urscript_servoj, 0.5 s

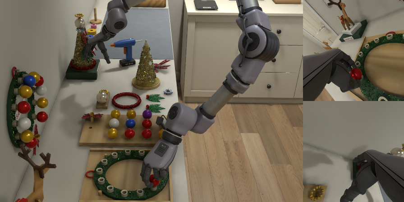R joints 54 -23 7 136 33 -134, 615 95 163, 0 0 -100, 100 0 0, 96, tips 15 -12 123, 26 105 124, 5 106 125, -16 106 122, -40 102 103. L joints -43 37 73 -22 -30 116, 112 626 61, 0 0 -100, -34 -94 0, 32, tips 16 -23 124, 23 -71 125, 5 -70 125, -12 -43 56, -28 -41 51. Torso joints 788. Base. Camera -259 1549 935, 33 -80 -51, -92 -39 1
servoj([0.9377, -0.4087, 0.1224, 2.3717, 0.5792, -2.3357]) # right
rq_move(0) # right
set_thumb([0.015, -0.012, 0.123]) # right
set_index([0.026, 0.105, 0.124]) # right
set_middle([0.005, 0.106, 0.125]) # right
set_ring([-0.016, 0.106, 0.122]) # right
set_little([-0.040, 0.102, 0.103]) # right
servoj([-0.7438, 0.6394, 1.2701, -0.3903, -0.5197, 2.0192]) # left
rq_move(169) # left
set_thumb([0.016, -0.023, 0.124]) # left
set_index([0.023, -0.071, 0.125]) # left
set_middle([0.005, -0.070, 0.125]) # left
set_ring([-0.012, -0.043, 0.056]) # left
set_little([-0.028, -0.041, 0.051]) # left
set_torso([0.788])
set_base([0.000, 0.000, 0.0000])

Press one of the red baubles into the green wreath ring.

servoj([-0.7542, 0.6456, 1.2849, -0.3867, -0.5284, 2.0233]) # left
rq_move(209) # left
set_thumb([0.017, -0.047, 0.117]) # left
set_index([0.022, -0.057, 0.121]) # left
set_middle([0.005, -0.059, 0.121]) # left
set_little([-0.028, -0.041, 0.050]) # left
